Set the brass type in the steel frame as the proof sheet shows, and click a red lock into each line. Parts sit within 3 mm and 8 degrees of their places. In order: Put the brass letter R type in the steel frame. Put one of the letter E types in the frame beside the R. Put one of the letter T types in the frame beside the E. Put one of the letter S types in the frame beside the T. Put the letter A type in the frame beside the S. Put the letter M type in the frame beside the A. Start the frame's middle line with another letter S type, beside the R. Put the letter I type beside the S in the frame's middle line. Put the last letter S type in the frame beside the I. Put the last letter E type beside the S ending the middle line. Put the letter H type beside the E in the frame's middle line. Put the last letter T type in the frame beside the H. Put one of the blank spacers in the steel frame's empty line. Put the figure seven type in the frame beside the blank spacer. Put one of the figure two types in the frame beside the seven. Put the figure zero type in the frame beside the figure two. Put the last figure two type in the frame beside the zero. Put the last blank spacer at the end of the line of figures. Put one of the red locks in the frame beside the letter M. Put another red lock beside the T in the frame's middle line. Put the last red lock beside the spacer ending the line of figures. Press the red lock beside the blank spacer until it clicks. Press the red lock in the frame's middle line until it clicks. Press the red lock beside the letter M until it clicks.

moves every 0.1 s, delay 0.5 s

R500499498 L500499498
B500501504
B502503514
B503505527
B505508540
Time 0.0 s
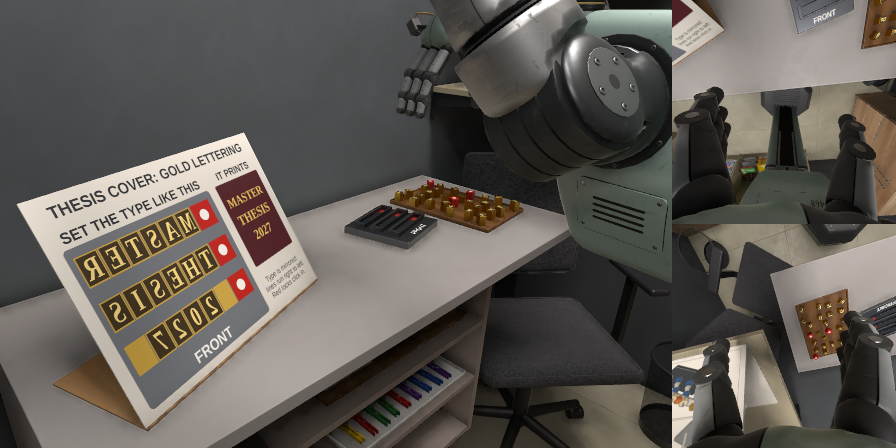C523 R634534545499600500416500445126t500425645i523574647m500574647r477574647e680458485 L545534464500600500584500554126t500576645i523426647m500426647r477426647e506453398

B506511552
B507513560
L499500498 B508515568
B508516573
B508516575
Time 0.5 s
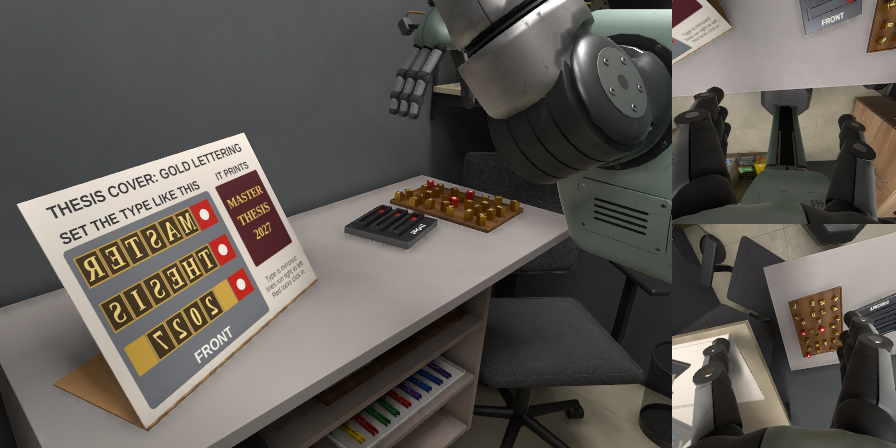C523 R620534546499600500421499439126t500425645i523574647m500574647r477574647e670458490 L537534459500600500580500560126t500576645i523426647m500426647r477426647e503453390

B508516575
B508515572
B507514565
B506512557
B505510548
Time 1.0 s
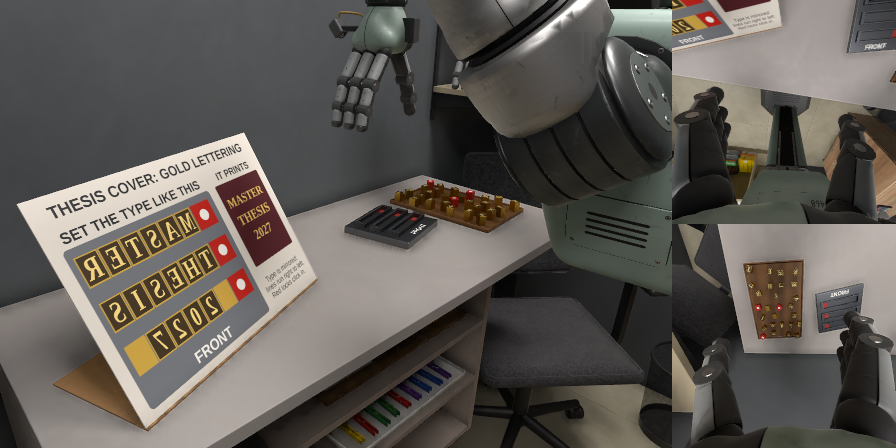C523 R569534542500600500439500421126t500425645i523574647m500574647r477574647e633458500 L511534436500600500562500578126t500576645i523426647m500426647r477426647e496453361

B504507538
B503505524
B502502510
hold
hold
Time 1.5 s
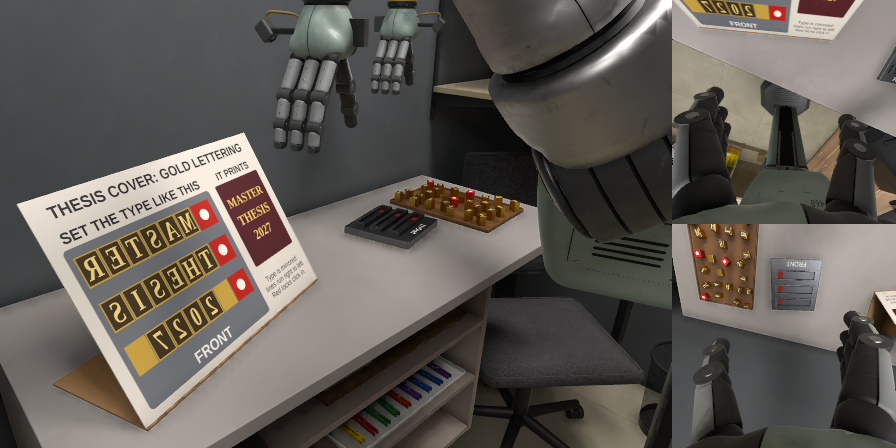C523 R526534526500600500459500409126t500425645i523574647m500574647r477574647e597458501 L494534410500600500542499591126t500576645i523426647m500426647r477426647e497453334

hold
hold
hold
hold
Ri500504498r500504498
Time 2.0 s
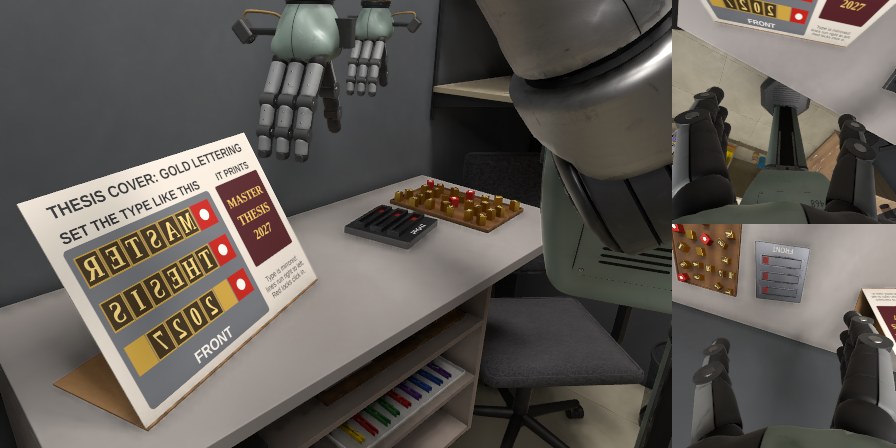C523 R519534523500600500463500407126t500425645i523574647m500574647r477574647e591458500 L492534405500600500538500592126t500576645i523426647m500426647r477426647e498453329

Ri500513494r500513494
Ri500518490r500518490
Ri500524485r500524485
Ri500516489r500516489
Ri500512491r500512491
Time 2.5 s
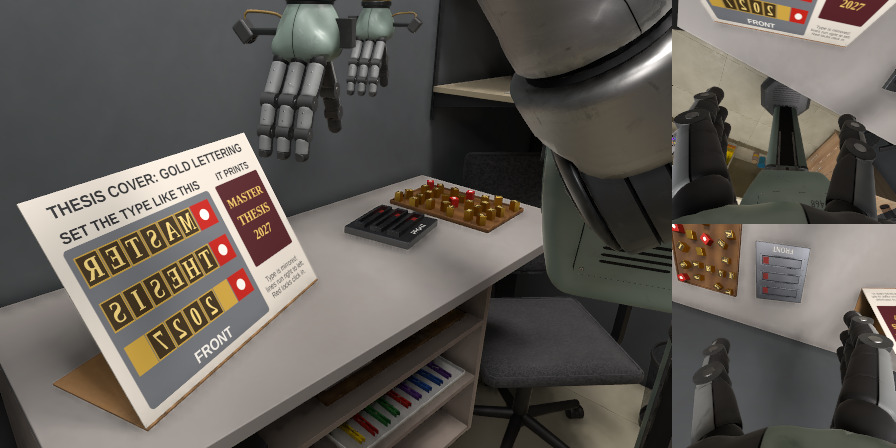C523 R518534523500600500463500407126t500425645i523574646m500574647r477574646e591458500 L492534405500600500538500592126t500576645i523426647m500426647r477426647e498453329

hold
hold
R504500502500497500500t500502500m500499500
R508502506500494500500t500505500m500495500e503497497
R517509515499487500500t500508500m500492500e508497498
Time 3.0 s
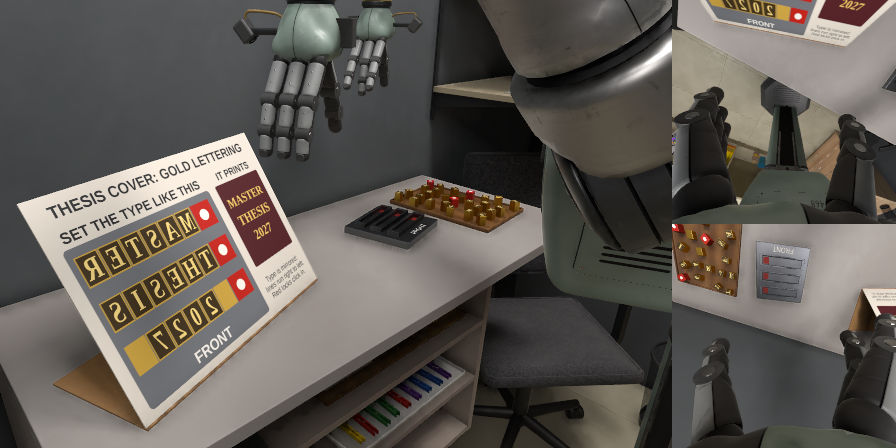C523 R519534523500600500463500407126t500424645i523600632m500574647r477600632e591458500 L492534405500600500538500592126t500576645i523426647m500426647r477426647e498453329

R525518524499479500500t500510500m500490500
R529527529499475500500t500511500m500490500
R530533530499474500500t500509500m500490500
R529537529499475500500t500507499m500489499
R528539527500476500500t500506499m500489499e511521517
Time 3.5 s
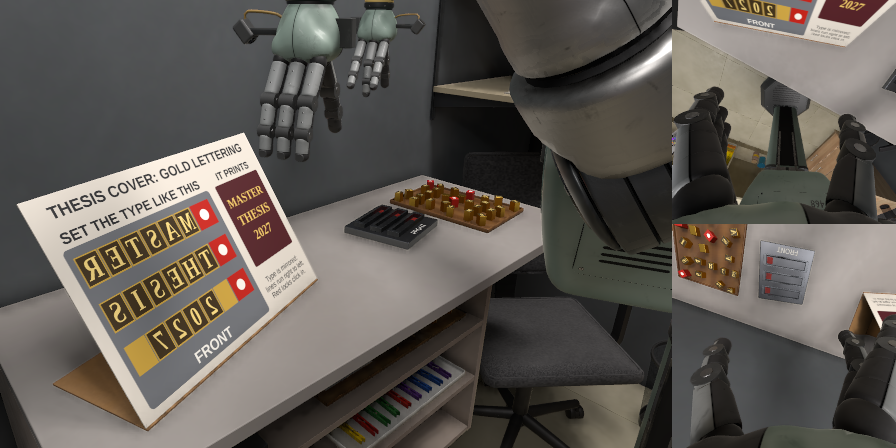C523 R522536526500600499473499404122t500429645i523603629m500569647r477603629e593458500 L492534405500600500538500592126t500576645i523426647m500426647r477426647e498453329

R527540525500477500500t500506500m500489500
R526541524500478500500t500507500m500489500
R525543524500479499500t500508500m500489500
R524545523500480499500t500509500m500488500
R523545523500480499500t500509500m500488500
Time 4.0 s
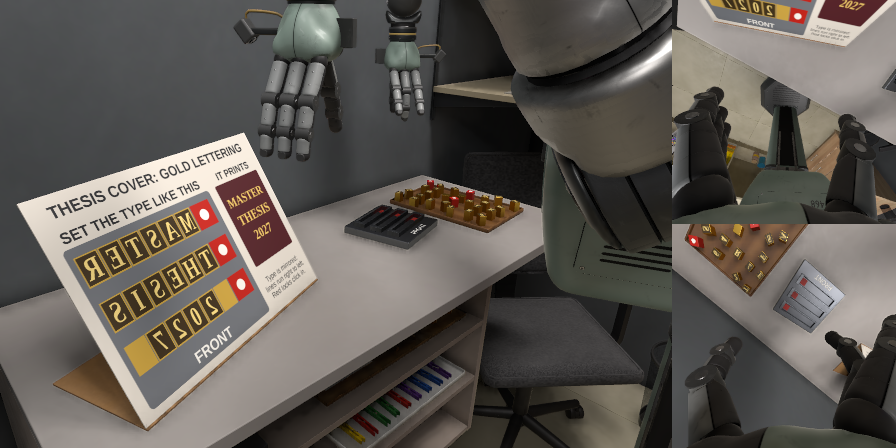C523 R538555543500600497520497402093t500442645i523603629m500552646r477603629e601466507 L492534405500600500538500592126t500576645i523426647m500426647r477426647e498453329

R522544522500481500500t500509500m500488500
R522544520500482500500t500509500m500488500
R520541517500484500500t500509500m500488500
R517533514500487499500t500509500m500494500
R512523510500491500500t500510500m500495500
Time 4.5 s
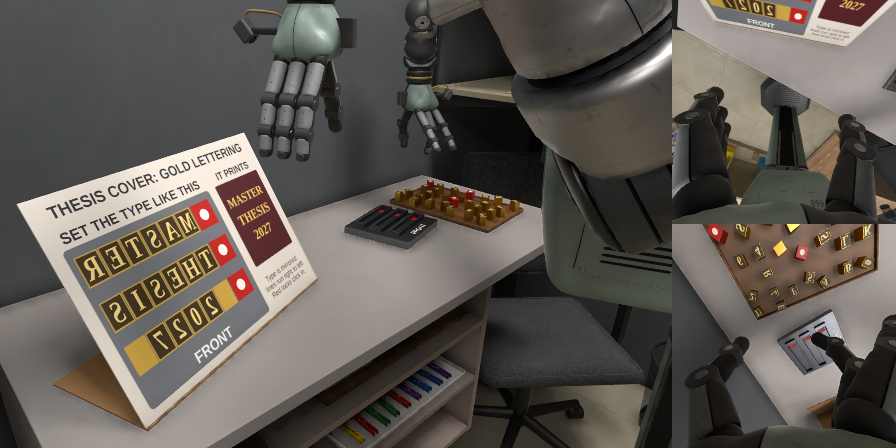C523 R550579556503600496556495417067t500451645i523603629m500536646r477603629e602476514 L492534405500600500538500592126t500576645i523426647m500426647r477426647e498454329

R506512505501494500500t500511500m500496500
R503505501t500512500m500497500
Rt500512499
Rt500507498i500498501m500490497r500498501
Rt500502499i500500499m500499500r500500499
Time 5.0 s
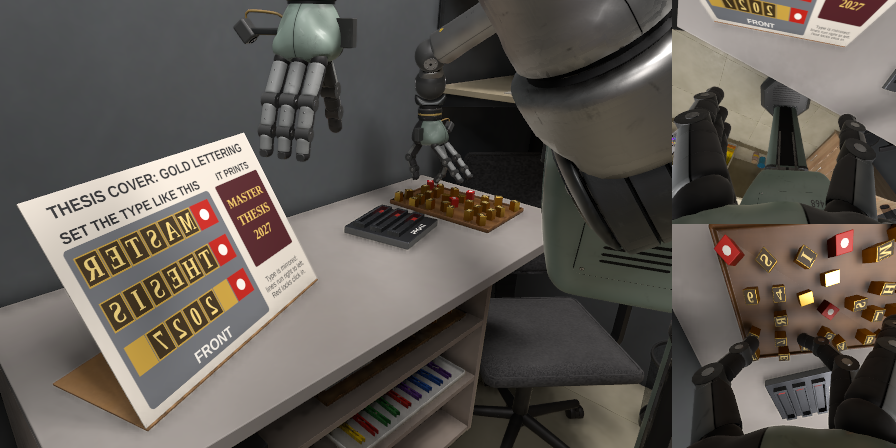C523 R560599566505600496576494436042t500463645i523603629m500523647r477603629e599486519 L492534405500600500538500592126t500576645i523426647m500426647r477426647e498454329

Rt500503500i500501500m500501500r500501500
Rt500505499i500501500m500495499r500501500
Rt500513496i500498502m500483493r500498502
Rt500501501i500500501m500503501r500500501
hold
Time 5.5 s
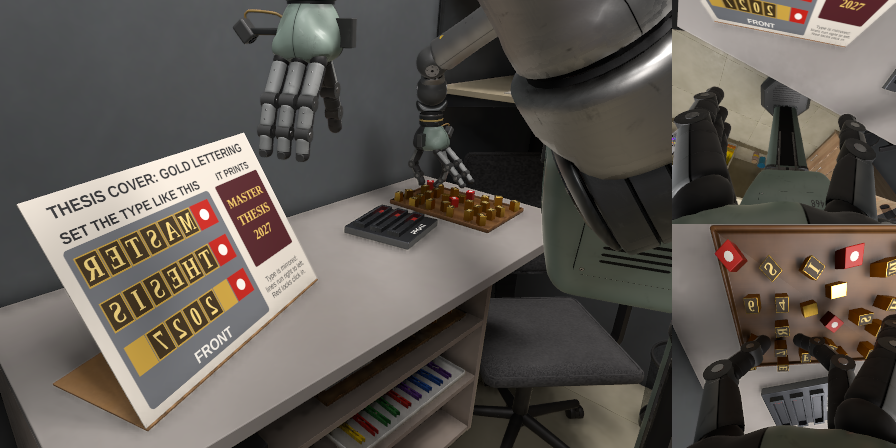C523 R560601566505600497578494437021t500476644i523601630m500515645r477601630e599486520 L492534405500600500538500592126t500576645i523426647m500426647r477426647e498454329

Rm500512504
hold
R501498498t500499500
hold
R501498498
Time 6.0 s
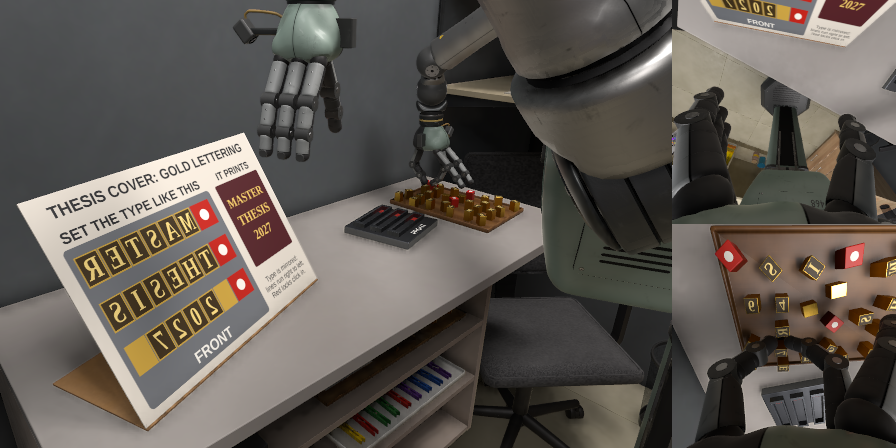C523 R560601566505600497578494437015t500481644i523602630m500514645r477602630e599486520 L492534405500600500538500592126t500576645i523426647m500426647r477426647e498454329

R501498498
hold
hold
R501503499500499500500
R501507499
R501511499
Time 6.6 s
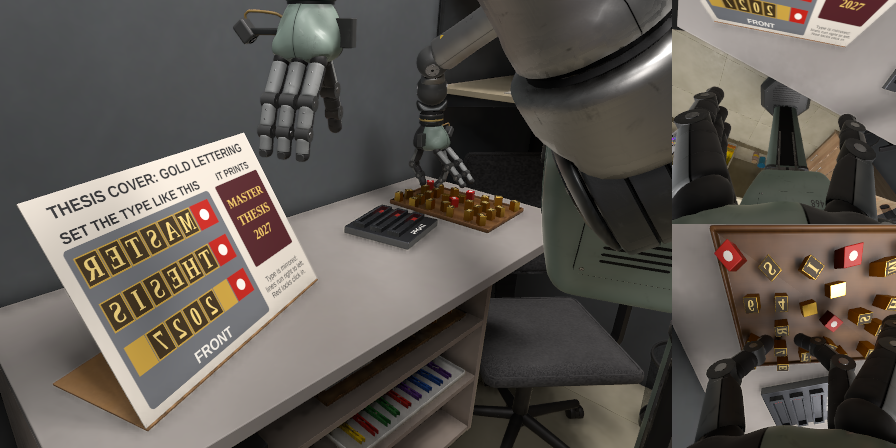C523 R560601566505600497578494437023t500479645i523602629m500519646r477602629e599486520 L492534405500600500538500592126t500576645i523426647m500426647r477426647e498454329

R500512499
R501510499
R501506499
hold
hold
hold
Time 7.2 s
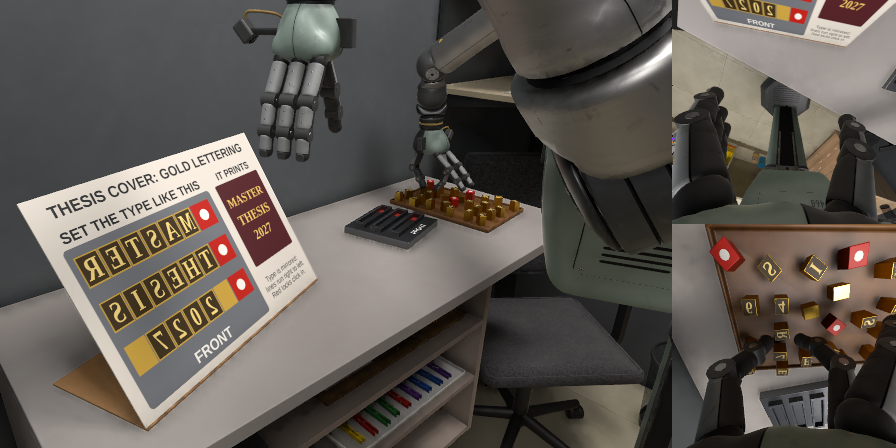C523 R560605566505600496578494438023t500479645i523602629m500519646r477602629e598489521 L492534405500600500538500592126t500576645i523426647m500426647r477426647e498454329

Rt500503500m500497500
Rt500505500m500495500
hold
Rt500505500m500495500
Rt500502499m500496498
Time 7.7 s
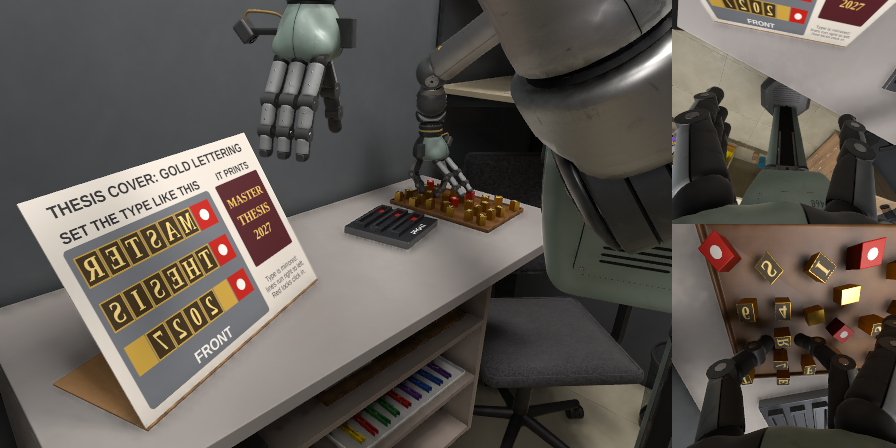C523 R560607566505600497578494438023t500479645i523602629m500519646r477602629e598490521 L492534405500600500538500592126t500576645i523426647m500426647r477426647e498454329

Rt500508497i500496503m500487495r500496503
Rt500513494i500494505m500479490r500494505
Rt500514494i500494505m500478490r500494505
R501494499t500515494i500494505r500494505
R500487499i500494505r500494505
R499479497i500493505r500493505
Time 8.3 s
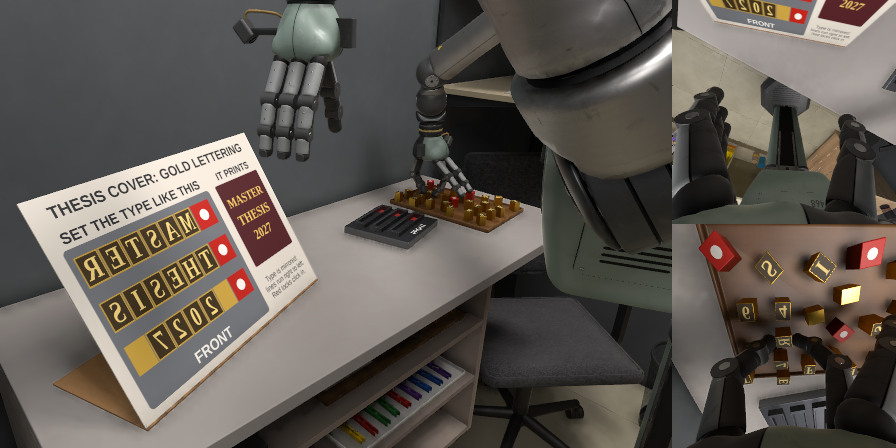C523 R560607566505600497578494438015t500482645i523601630m500515646r477601630e598490521 L492534405500600500538500592126t500576645i523426647m500426647r477426647e498454329

R497474494500499500500i500493504r500493504
R490474486i500493504r500493504
R482479477500499500500i500493504r500493504
R474485469499498500500i500493504r500493504
R470491464499498500500i500493504r500493504
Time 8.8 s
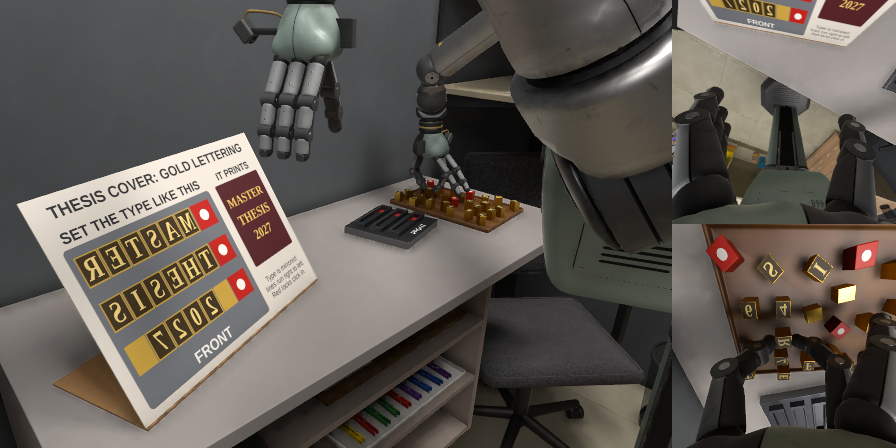C523 R560603566505600497578494438013t500483644i523592637m500515646r477592637e599487520 L492534405500600500538500592126t500576645i523426647m500426647r477426647e498454329

R469496462500498500500
R469498462500498500500
R469499462500498500500
R468498461500498501500
R468499461499498501500
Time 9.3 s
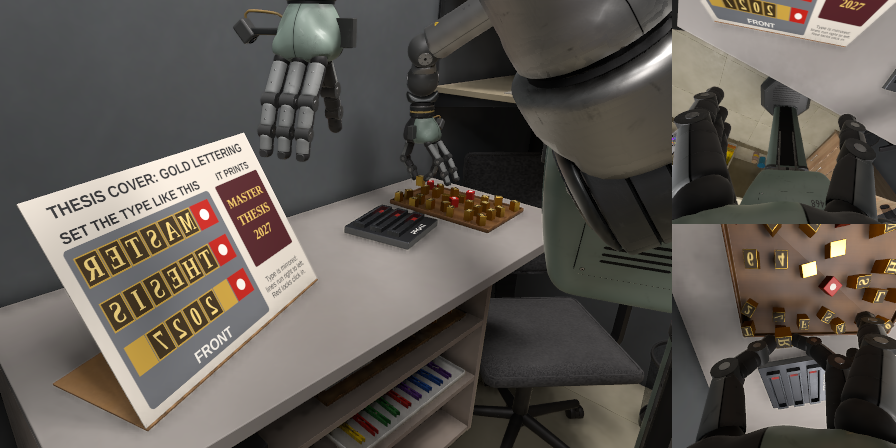C523 R549594554505600496580494440013t500483644i523582643m500515646r477582643e597480517 L492534405500600500538500592126t500576645i523426647m500426647r477426647e498454329

R469499461499497500500
R470501463
R470502464500498501500
R474503468500498501500e479507499
R481503475e484511502
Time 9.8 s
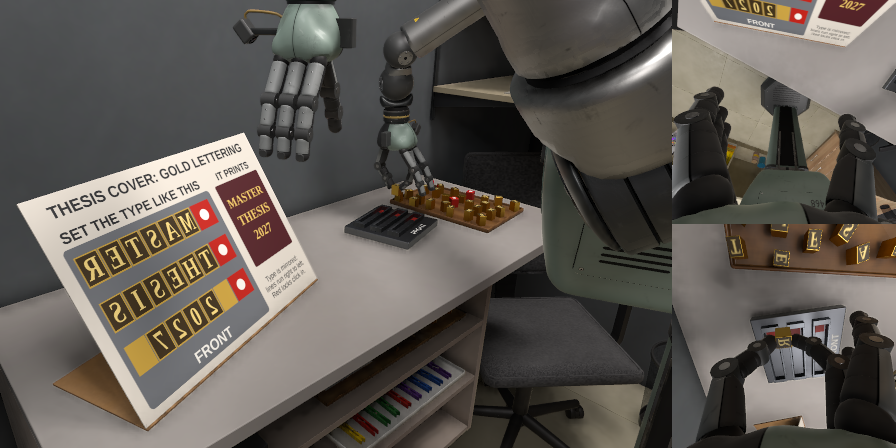C523 R532594534505600497582494443013t500483644i523579645m500515646r477579645e587478515 L492534405500600500538500592126t500576645i523426647m500426647r477426647e498453329

R489503484499499500500
R494501492
R498499496
hold
hold
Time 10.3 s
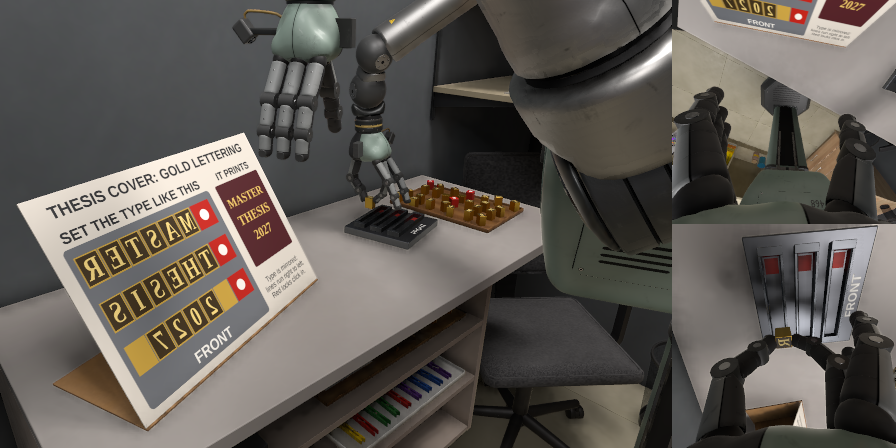C523 R517595516506600497584494447013t500483644i523579645m500515646r477579645e575479513 L492534405500600500538500592126t500576645i523426647m500426647r477426647e498453329

hold
hold
hold
R500500499
R499502500501500500500
R499503501502500500500
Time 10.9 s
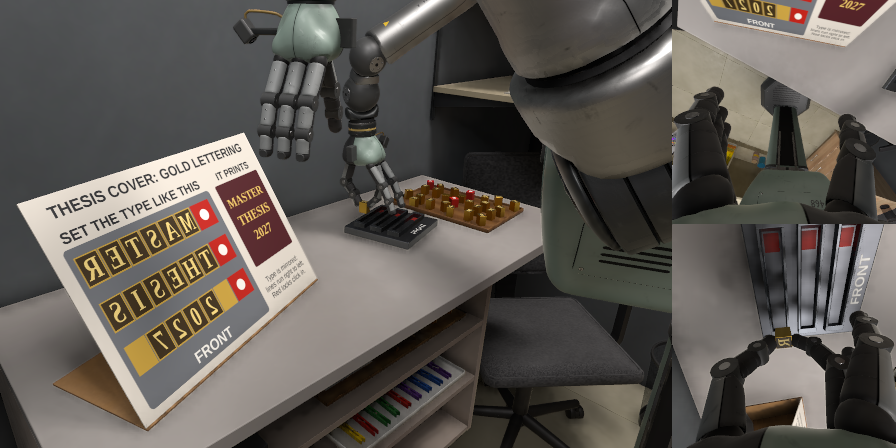C523 R515596514506600496585493447013t500483644i523579645m500515646r477579645e573480513 L492534405500600500538500592126t500576645i523426647m500426647r477426647e498453329

R500503500
R500504499
R501505499
R501505499
R500504498
R500504498
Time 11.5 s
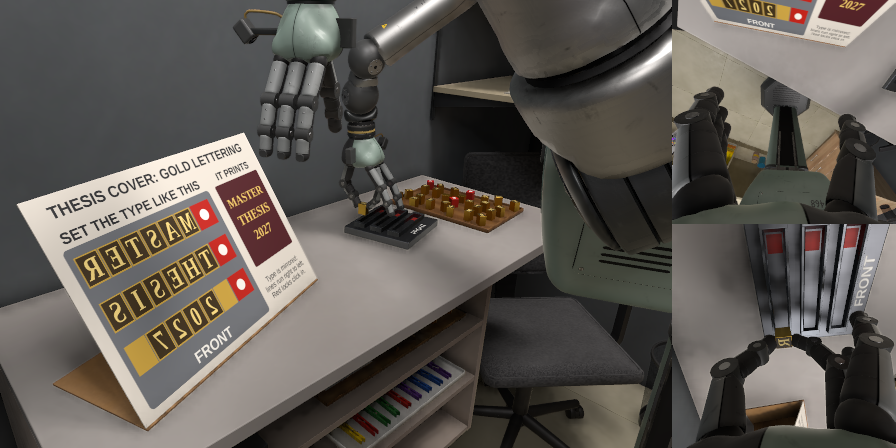C523 R514598515506600498585494447013t500483644i523579645m500515646r477579645e572480513 L492534405500600500538500592126t500576645i523426647m500426647r477426647e498453329

R500504498
R501504499
R500503498
R500503498
R500503498
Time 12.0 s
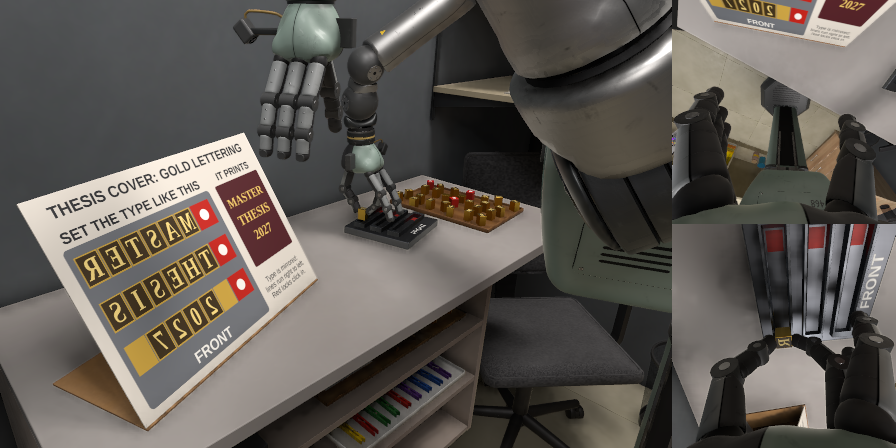C523 R514601515506600498585494447013t500483644i523579645m500515646r477579645e570482513 L492534405500600500538500592126t500576645i523426647m500426647r477426647e498453329

R501502498
R501501498
hold
hold
Rt500512496m500483493
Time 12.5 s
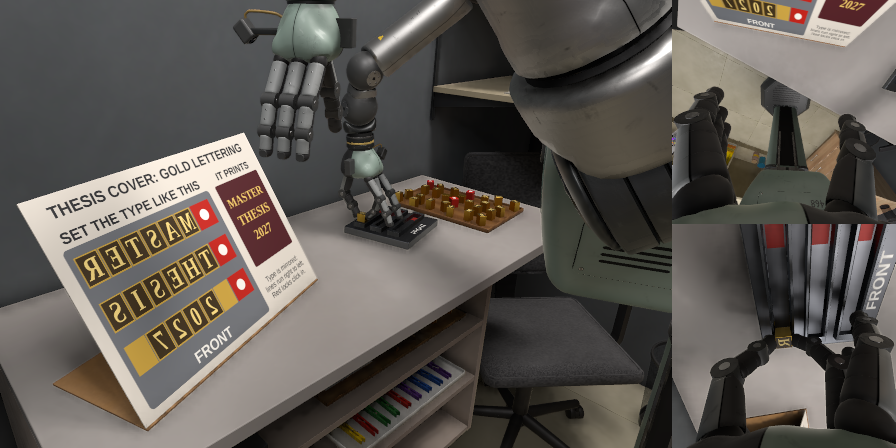C523 R514603515506600498585494447013t500483644i523579645m500515646r477579645e569484513 L492534405500600500538500592126t500576645i523426647m500426647r477426647e498453329

Rt500504499m500493498
Rt500499500m500501500
hold
Rt500499500
Rm500500499
Rt500498500m500502500
hold
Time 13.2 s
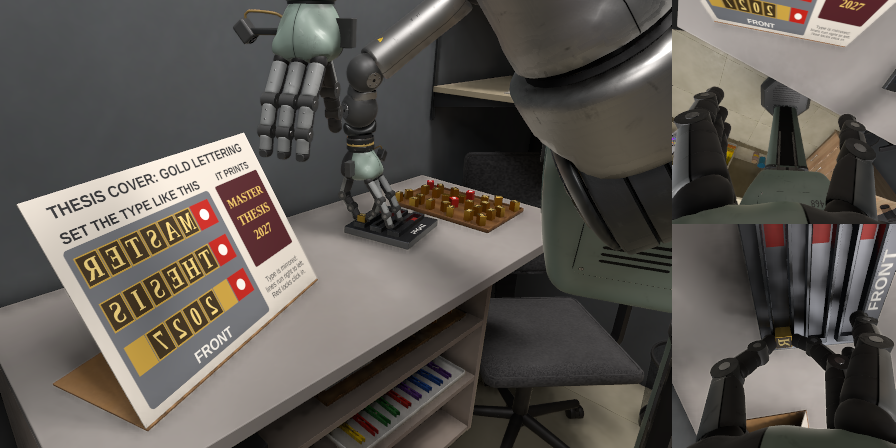C523 R514604515506600498585494447016t500482645i523579645m500516647r477579645e569484514 L492534405500600500538500592126t500576645i523426647m500426647r477426647e498453329

Rt500498499
Rt500499500i500507496m500501500r500507496
R500498499t500499500i500513492m500501500r500513492
R500493499i500517489m500501500r500517489
R501488499i500513491m500501500r500515490
R503486499500503501500t500499500i500511492r500511492
R506486501500507501500i500507494r500507494
R515489504501516500500i500505496
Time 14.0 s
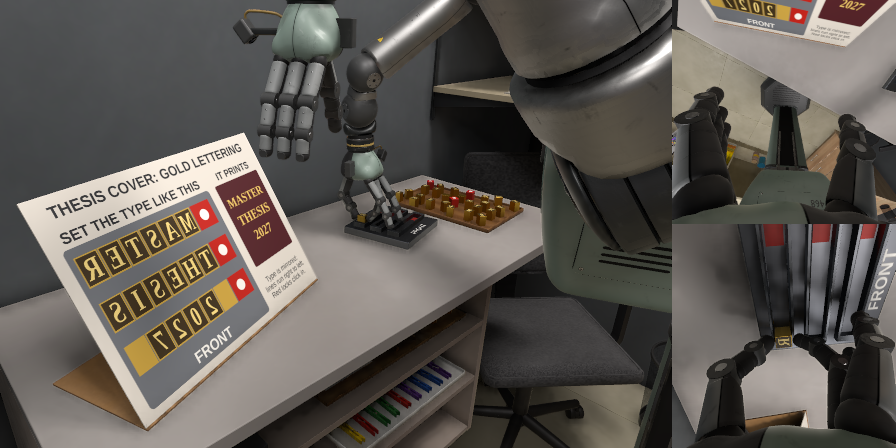C523 R514604514506600498585494447021t500479645i523584642m500518646r477584642e569484514 L492534405500600500538500592126t500576645i523426647m500426647r477426647e498453329

R522492506500525499500i500503497r500503498
R528495507500532500500
R531498508500535500500
R533499509500537500500
R532499509500538500500
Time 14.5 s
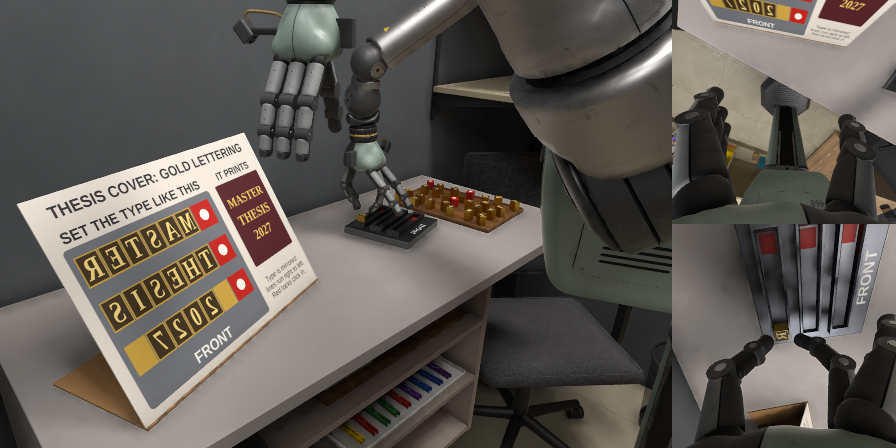C523 R517598515504600498577495437023t500479645i523600631m500519646r477601630e575481514 L492534405500600500538500592126t500576645i523426647m500426647r477426647e498453329

R533499508500538499500
R532499508500537499500
R529499507501533500500
R527498507501530500500
R525498506500528499500e530517499
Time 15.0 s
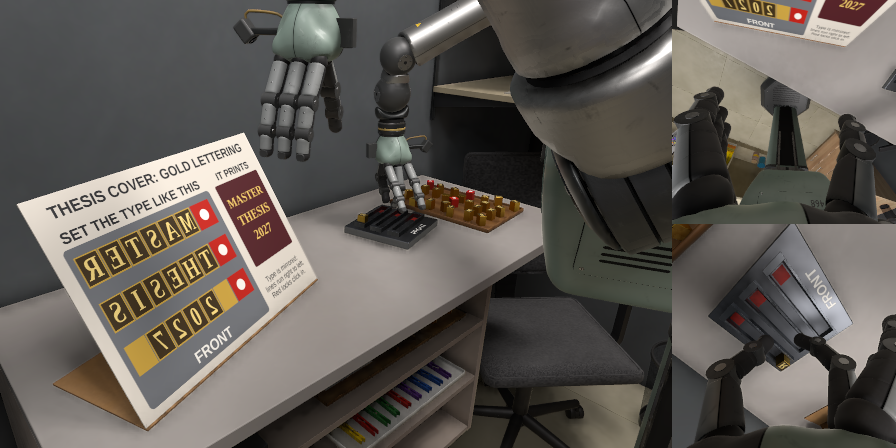C523 R533597520501600494522494403023t500478645i523602629m500519646r477603629e597488520 L492534405500600500538500592126t500576645i523426647m500426647r477426647e498453329

R524499505500528499500e520493493
R525498506501529499500e518478489
R529498507501532500500e521479487
R532499508501535500500e522481486
R533499508500537500500
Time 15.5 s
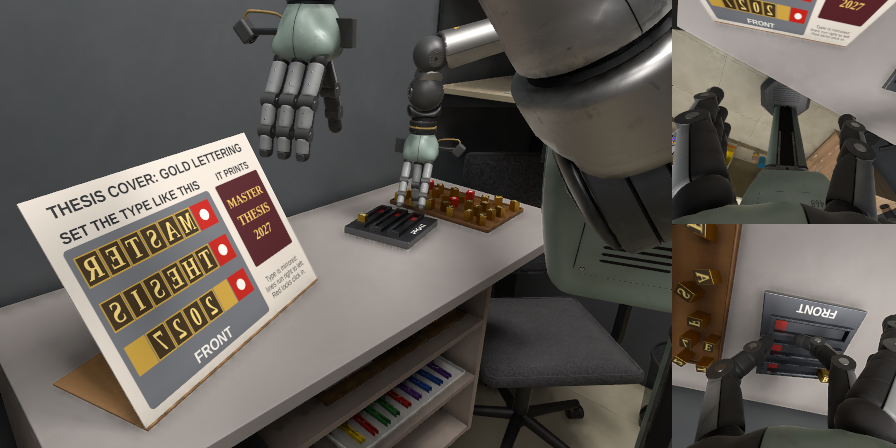C523 R548597525498600494462493408023t500478645i523602629m500519646r477603629e619501522 L492534405500600500538500592126t500576645i523426647m500426647r477426647e498454329

R533499508500537500500
R533499508500537500500
R532499508501538500500
R532498508501538500500
R532498508500537500500
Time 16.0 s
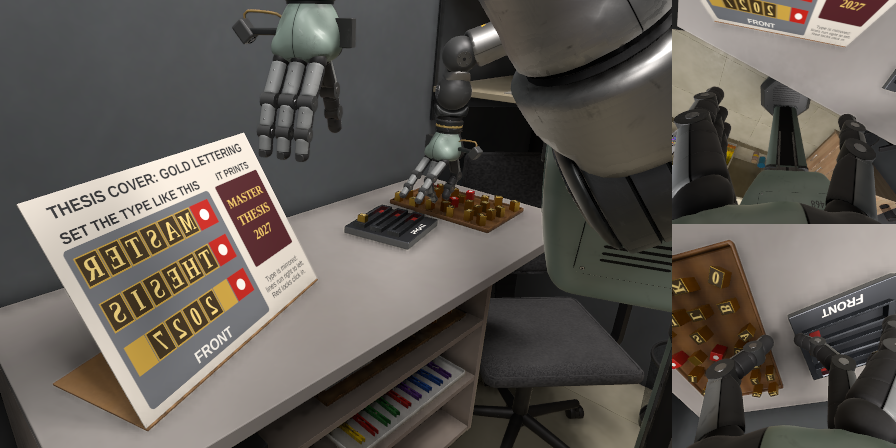C523 R563597529495600497415494447023t500478645i523602629m500519646r477603629e630489514 L492534405500600500538500592126t500576645i523426647m500426647r477426647e498453329

R532500508500536500500
R532501508501537500500
R531503508501536500500
R529506507501534500500
R525508506500529500500
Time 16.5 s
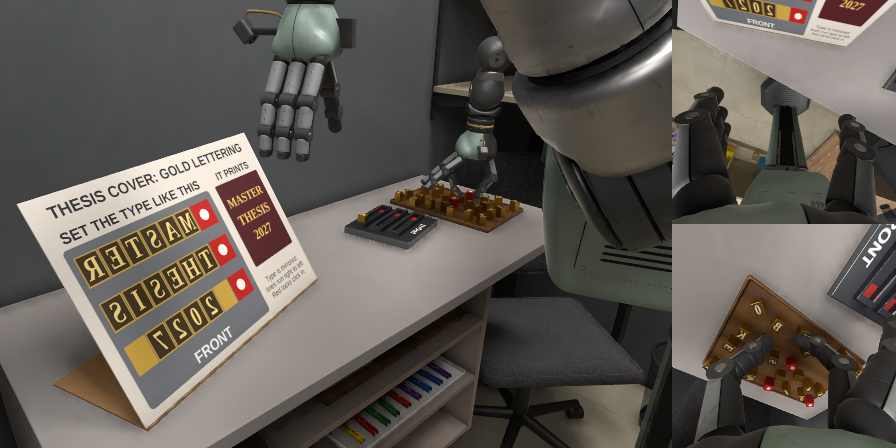C523 R581597534493600500401493516023t500478645i523602629m500519646r477603629e640482505 L492534405500600500538500592126t500576645i523426647m500426647r477426647e498453329

R519508505500522500500
R512506503500514499500
R506504500501506499500
R502501499501502500500
hold
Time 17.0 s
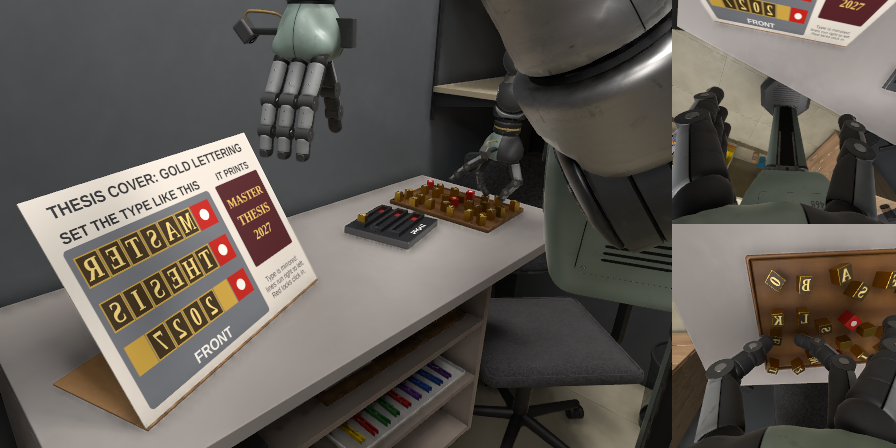C523 R596600538495600504431493572023t500478645i523602629m500519646r477603629e647481500 L492534405500600500538500592126t500576645i523426647m500426647r477426647e498453329

hold
hold
hold
R501502498
R501506498
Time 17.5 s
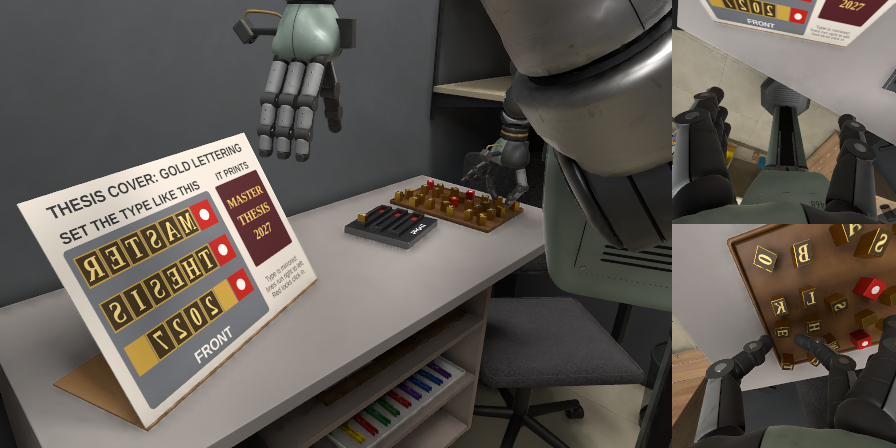C523 R600603540496600505441493581023t500478645i523602629m500519646r477603629e647482499 L492534405500600500538500592126t500576645i523426647m500426647r477426647e498453329

R500509498
R500510498
R501508498
R501505499
hold
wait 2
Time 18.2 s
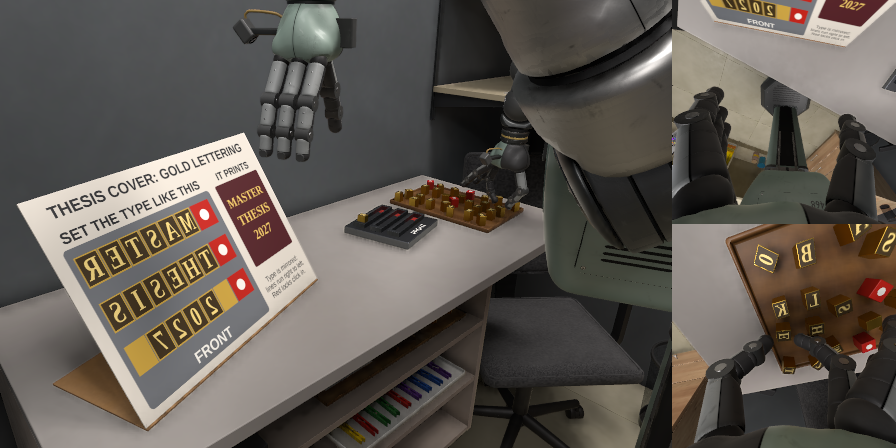C523 R600606539496600505441493581023t500478645i523602629m500519646r477603629e647484501 L492534405500600500538500592126t500576645i523426647m500426647r477426647e498453329

Rt500503500m500497500
Rt500505500m500496500
Rm500496500
Rt500505500m500496500
Rt500501500m500499500
Rt500505498i500499501m500491497r500498502
Rt500511495i500497503m500482492r500495505
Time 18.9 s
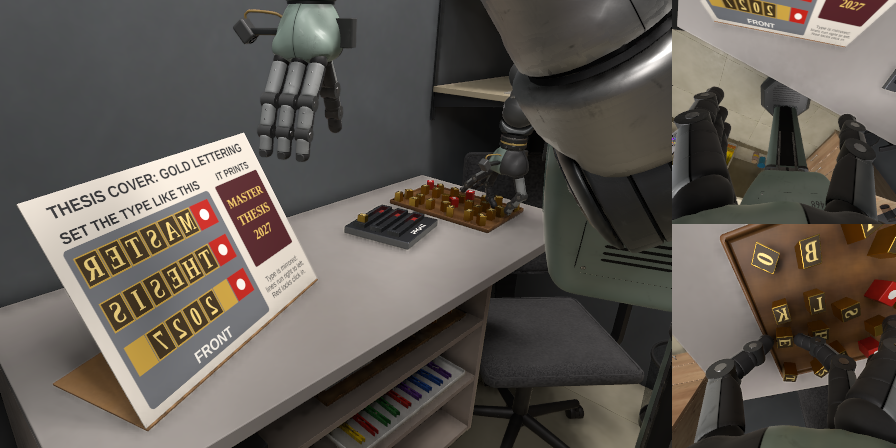C523 R600608539496600505441493581021t500479645i523602629m500518646r477603629e646485502 L492534405500600500538500592126t500576645i523426647m500426647r477426647e498453329

Rt500514494i500495504m500478490r500494505
R501495499i500494505r500493505
R501487499t500514494i500494505m500478490r500494505
R499478498500498500500i500494505r500493505
R497473497500496500500i500493505r500493504
R491474496500489500500i500493504r500494504
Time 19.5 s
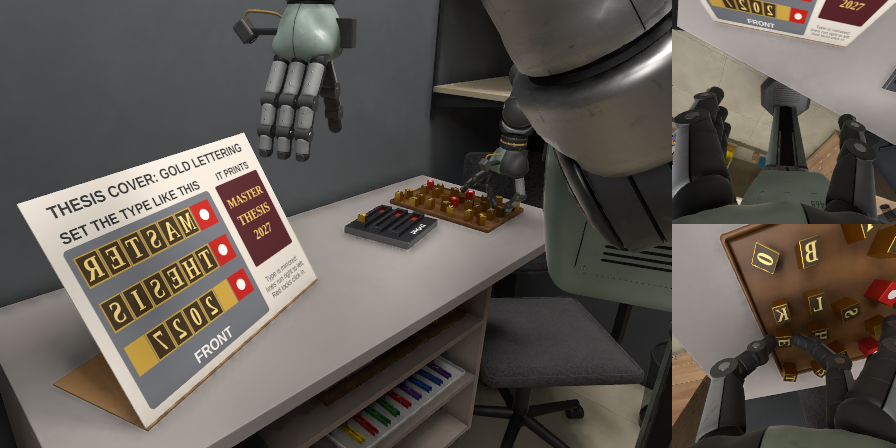C523 R600608539496600505441493581014t500483644i523601630m500515646r477600632e646485502 L492534405500600500538500592126t500576645i523426647m500426647r477426647e498453329

R482479495499478500500i500493504r500493504
R475487493499470500500i500493504r500493504
R472493492500466500500i500494504
R471496491500464500500i500494503r500496502
R470498491500463500500i500493503r500496502
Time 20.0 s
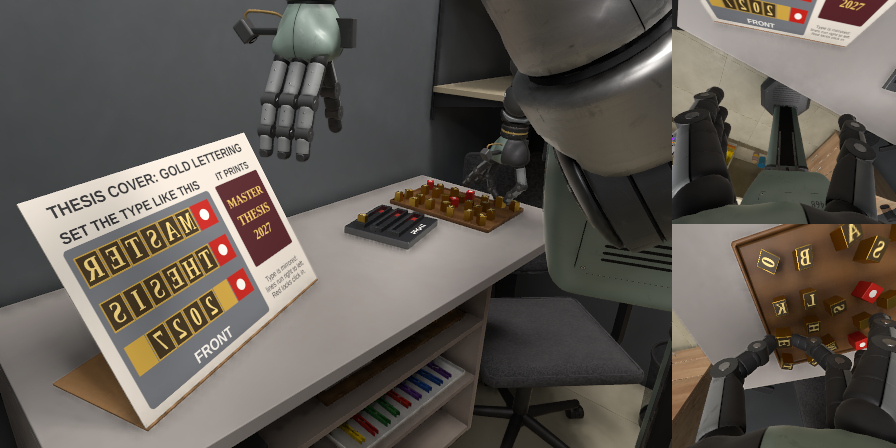C523 R599599539496600505437493578013t500484644i523592638m500515646r477589639e647479498 L492534405500600500538500592126t500576645i523426647m500426647r477426647e498453329

R470499491500463500500
R470499491499463500500
R470499491499463500500
R470499491500462501500
R471499492500463501500
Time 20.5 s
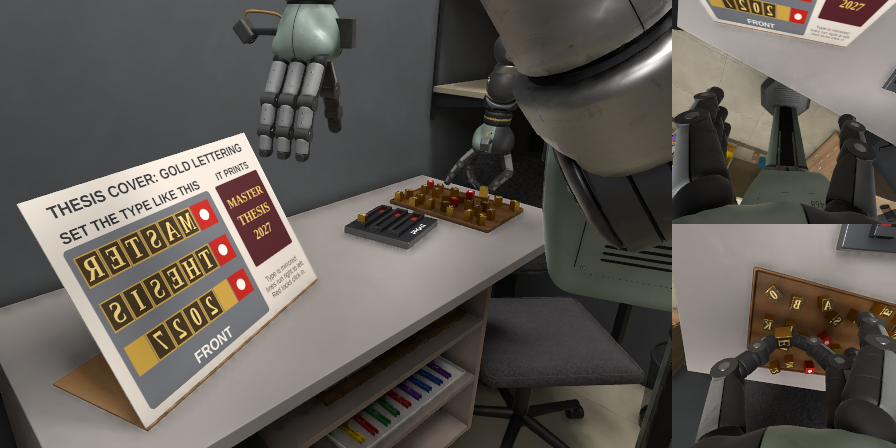C523 R584594535494600502404494528013t500484644i523582643m500515646r477582644e641480503 L492534405500600500538500592126t500576645i523426647m500426647r477426647e498453329

R470499491500463500500e476511516
R470499491500463500500
R470499491500463500500
R470499491500463500500e471508513
R470499491500462501500e466500509
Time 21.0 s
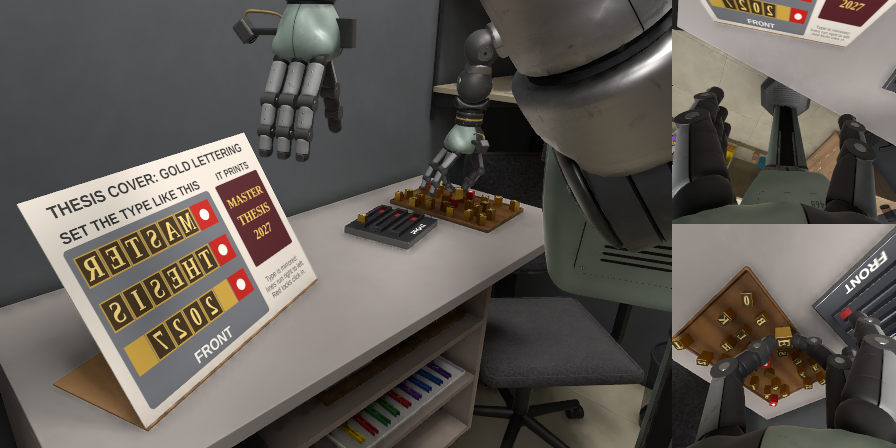C523 R568594531494600497409493459013t500484644i523578644m500515646r477579645e631485511 L492534405500600500538500592126t500576645i523426647m500426647r477426647e498453329

R469498491500462501500e462492505
R470498491500463501500e458486500
R470498491500463501500e456484497
R470498490500463501500e455485494
R469499490500462501500e455486492
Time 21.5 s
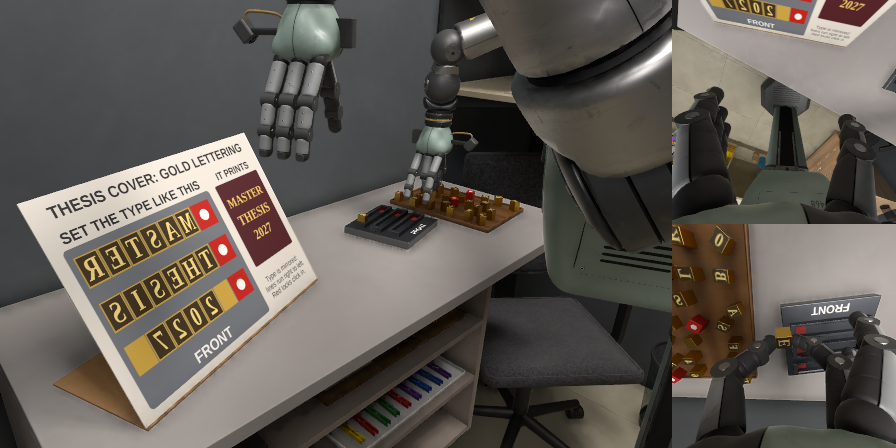C523 R551594527498600494457494410013t500484644i523578644m500515646r477579645e616488518 L492534405500600500538500592126t500576645i523426647m500426647r477426647e498453329

R470500491500462501500e457489491
R470500491500464501500e459492490
R471502491500465500500e461496490
R476503492500469500500e470503495
R482503494500476501500e479506498
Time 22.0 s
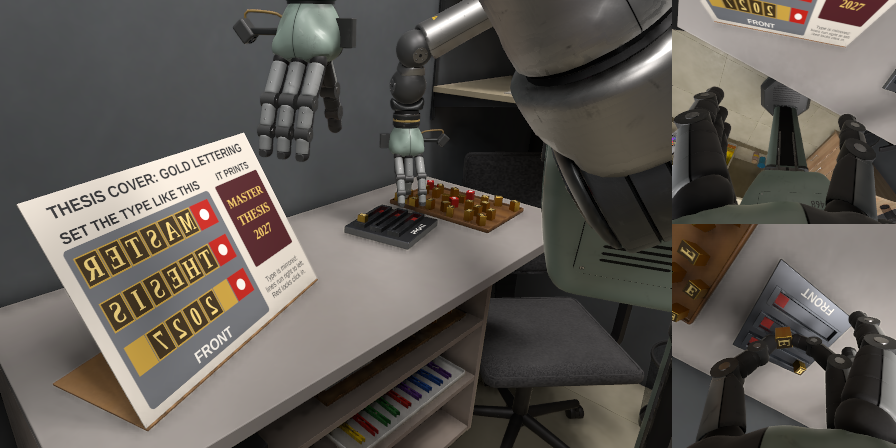C523 R534594523502600494526494404013t500484644i523578644m500515646r477579645e593480517 L492534405500600500538500592126t500576645i523426647m500426647r477426647e498453329

R489502496500485501500e486503498
R496501498500493500500
R498499499500497500500
hold
hold
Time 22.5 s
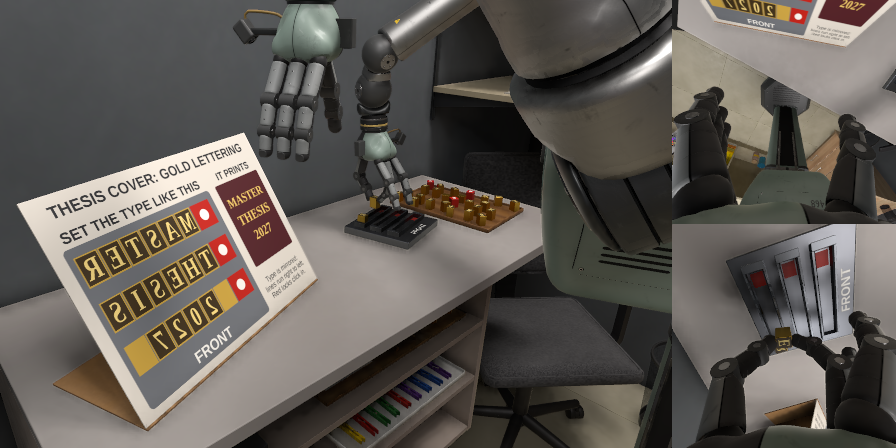C523 R519595519505600496578494438013t500484644i523578644m500515646r477579645e576479513 L492534405500600500538500592126t500576645i523426647m500426647r477426647e498453329

hold
hold
hold
R501500498
R502502497
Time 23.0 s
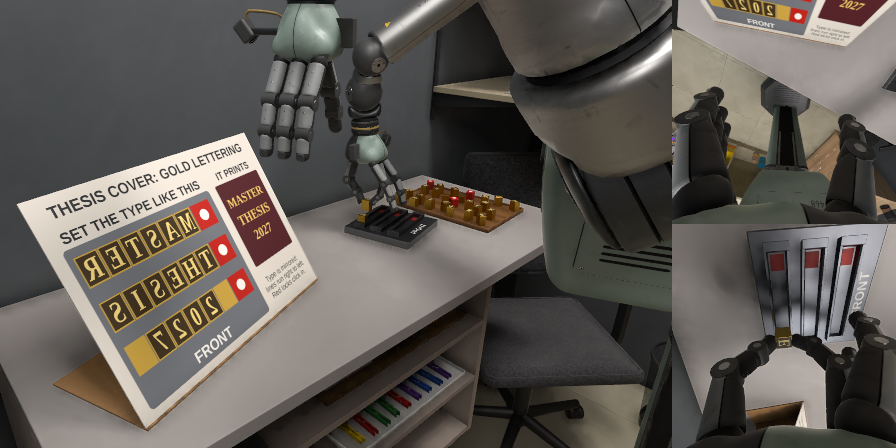C523 R517596519505600497585494447013t500484644i523578644m500515646r477579645e574479512 L492534405500600500538500592126t500576645i523426647m500426647r477426647e498453329

R502504498
R501504498
R500504498
R500504498
R501504499
R501504499
R501504499
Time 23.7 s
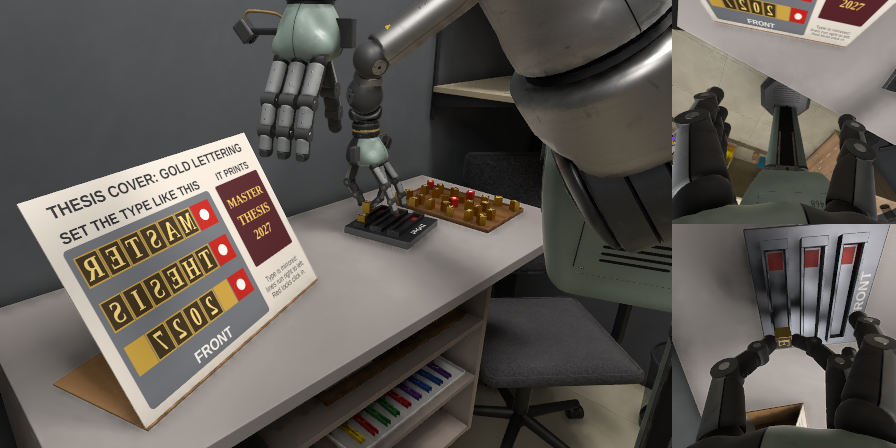C523 R517598519505600497584494447013t500484644i523578644m500515646r477579645e573480513 L492534405500600500538500592126t500576645i523426647m500426647r477426647e498453329

R500504498
R500504498
R500504498
R500503498
R501502498
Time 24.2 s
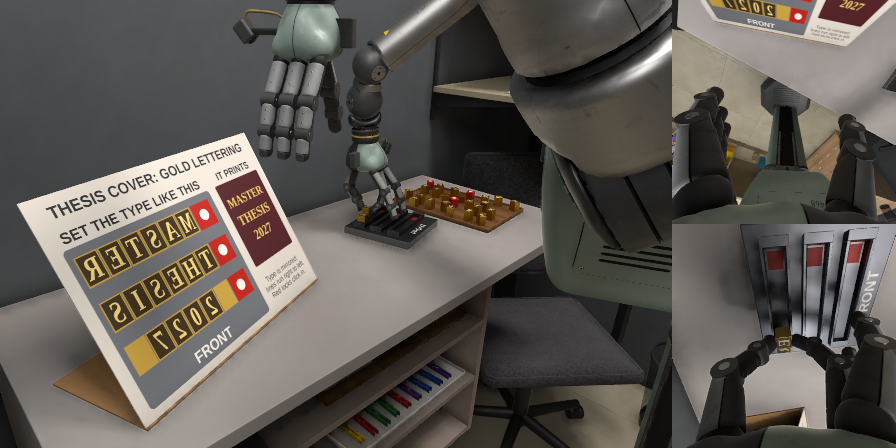C523 R517601518505600497584494447013t500484644i523578644m500515646r477579645e572481513 L492534405500600500538500592126t500576645i523426647m500426647r477426647e498453329

R501501498
hold
hold
hold
R501499498t500507498m500489496
